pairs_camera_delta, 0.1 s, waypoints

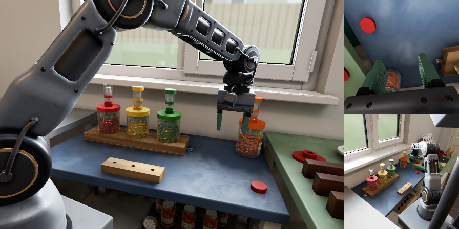R 171 34 602, -6 96 26, -97 -12 21, 58. Base. Camera 338, 5 -96 -27

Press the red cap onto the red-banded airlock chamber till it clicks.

position x=+35 y=+39 z=-25 rotation rx=+0.2 ry=-0.2 rz=-0.4 | base forward=-1 left=+0 turn_left=+0.0
